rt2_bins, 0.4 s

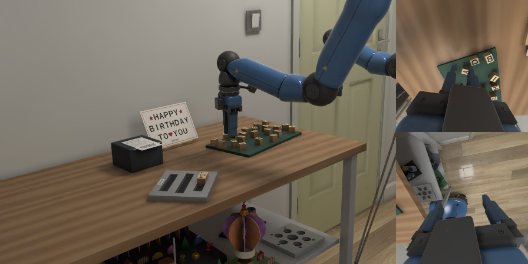R 550 -291 97, 0 0 -100, 0 -100 0, 94. L 547 283 73, 0 0 -100, 91 -40 -1, 28. Base. Camera -536 1363 505, 73 -63 -27, -66 -75 -4

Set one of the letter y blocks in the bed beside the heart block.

0 128 128 128 128 128 128 0 134 117 121 129 128 117 178 128 128 128
